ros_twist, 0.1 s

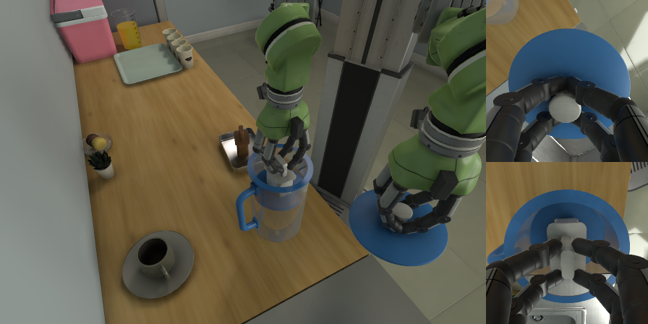R 572 108 229, -1 0 -100, -93 38 0, 8, tips 19 -11 146, 18 12 146, -18 13 146, -18 -11 146. L 594 344 282, 0 0 -100, -50 87 -1, 0, tips 19 3 146, 18 -6 146, -18 -5 147, -18 5 146. Base. Camera 922 344 657, -50 -49 -71, -67 74 -5

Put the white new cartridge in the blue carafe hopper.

right_twist: {linear: {x: 0.004, y: -0.002, z: -0.099}, angular: {x: 0.00, y: 0.00, z: 0.00}}
right_gripper: {position: 0.000}
right_thumb: {thumb_x: 0.000, thumb_y: 0.000, thumb_z: 0.000}
right_index: {index_x: 0.000, index_y: 0.000, index_z: 0.000}
right_middle: {middle_x: 0.000, middle_y: 0.000, middle_z: 0.000}
right_ring: {ring_x: 0.000, ring_y: 0.000, ring_z: 0.000}
left_twist: {linear: {x: 0.000, y: 0.000, z: 0.000}, angular: {x: 0.00, y: 0.00, z: 0.00}}
left_gripper: {position: 0.000}
left_thumb: {thumb_x: 0.001, thumb_y: 0.009, thumb_z: 0.000}
left_index: {index_x: 0.000, index_y: 0.000, index_z: 0.000}
left_middle: {middle_x: 0.000, middle_y: -0.010, middle_z: 0.010}
left_ring: {ring_x: 0.000, ring_y: 0.005, ring_z: 0.010}
cmd_vel: {linear: {x: 0.000, y: 0.000}, angular: {z: 0.00}}
